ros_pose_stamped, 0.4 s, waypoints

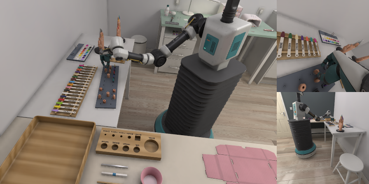R 608 -389 845, 0 0 -100, 24 -97 0, 11, tips 15 28 124, 16 66 125, 6 43 74, -10 40 66, -21 39 60. Base. Camera 996 559 1516, -44 -60 -66, -85 53 8
pose: {position: {x: 0.6083, y: -0.3888, z: 0.8445}, orientation: {x: -0.993, y: -0.121, z: -0.001, w: 0.001}}
gripper: {position: 0.0114}
thumb: {thumb_x: 0.0151, thumb_y: 0.0281, thumb_z: 0.1240}
index: {index_x: 0.0157, index_y: 0.0657, index_z: 0.1253}
middle: {middle_x: 0.0061, middle_y: 0.0433, middle_z: 0.0735}
ring: {ring_x: -0.0101, ring_y: 0.0401, ring_z: 0.0657}
little: {little_x: -0.0215, little_y: 0.0388, little_z: 0.0596}
base: {forward: 0.0000, left: 0.0000, turn_left: 0.000}

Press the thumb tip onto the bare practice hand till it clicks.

pose: {position: {x: 0.6075, y: -0.3893, z: 0.8475}, orientation: {x: -0.995, y: 0.097, z: 0.000, w: 0.001}}
gripper: {position: 0.0049}
thumb: {thumb_x: 0.0152, thumb_y: 0.0336, thumb_z: 0.1228}
index: {index_x: 0.0158, index_y: 0.0590, index_z: 0.1241}
middle: {middle_x: 0.0061, middle_y: 0.0432, middle_z: 0.0719}
ring: {ring_x: -0.0101, ring_y: 0.0409, ring_z: 0.0641}
little: {little_x: -0.0206, little_y: 0.0396, little_z: 0.0581}
base: {forward: 0.0001, left: 0.0001, turn_left: 0.000}
